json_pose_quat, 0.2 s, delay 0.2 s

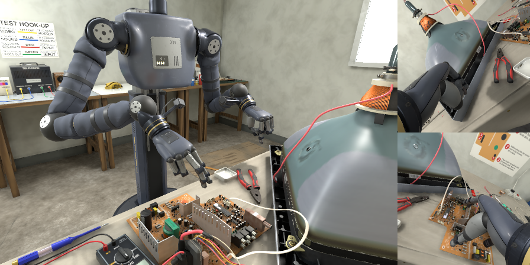R 517 -129 802, 18 28 -94, 98 5 21, 96, tips 16 -11 123, 23 105 125, 7 103 125, -10 40 66, -22 39 59. L 435 225 802, 32 1 -95, -95 5 -32, 0, tips 21 -44 80, 18 -47 124, 6 -44 75, -10 -40 66, -22 -39 60. Base. Camera 955 -409 1108, -78 53 -34, 55 83 2
{"right": {"position": [0.517, -0.129, 0.802], "rotation": [0.029, -0.669, -0.723, -0.169], "gripper": 0.096, "thumb": [0.016, -0.011, 0.123], "index": [0.023, 0.105, 0.125], "middle": [0.007, 0.103, 0.125], "ring": [-0.010, 0.040, 0.066], "little": [-0.022, 0.039, 0.059]}, "left": {"position": [0.435, 0.225, 0.802], "rotation": [0.119, -0.681, 0.714, -0.110], "gripper": 0.000, "thumb": [0.021, -0.044, 0.080], "index": [0.018, -0.047, 0.124], "middle": [0.006, -0.044, 0.075], "ring": [-0.010, -0.040, 0.066], "little": [-0.022, -0.039, 0.060]}, "base": [0.000, 0.000, 0.000]}

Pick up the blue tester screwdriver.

{"right": {"position": [0.513, -0.140, 0.805], "rotation": [0.027, -0.670, -0.724, -0.163], "gripper": 0.079, "thumb": [0.015, 0.005, 0.125], "index": [0.024, 0.092, 0.126], "middle": [0.007, 0.094, 0.126], "ring": [-0.010, 0.040, 0.065]}, "left": {"index": [0.017, -0.047, 0.124], "middle": [0.006, -0.043, 0.074], "little": [-0.022, -0.038, 0.060]}}
